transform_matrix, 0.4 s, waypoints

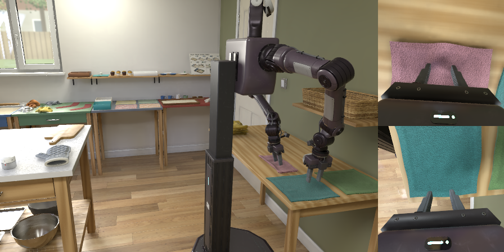R 236 -334 91, 0 15 -99, 100 -2 0, 42. L 278 45 20, 26 0 -97, -2 -100 -1, 50. Base. Camera -590 -1359 676, 21 94 -27, 98 -22 0
right matrix: 0.018 1.000 0.004 0.236 0.989 -0.019 0.147 -0.334 0.148 0.001 -0.989 0.091; gripper: 0.042
left matrix: 0.965 -0.016 0.261 0.278 -0.016 -1.000 0.001 0.045 0.261 -0.005 -0.965 0.020; gripper: 0.050
base: 0.000 0.000 0.000

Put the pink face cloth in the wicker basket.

right matrix: 0.018 1.000 0.004 0.236 0.989 -0.019 0.148 -0.334 0.148 0.001 -0.989 0.091
left matrix: 0.965 -0.016 0.262 0.278 -0.016 -1.000 0.000 0.046 0.262 -0.004 -0.965 0.017; gripper: 0.030
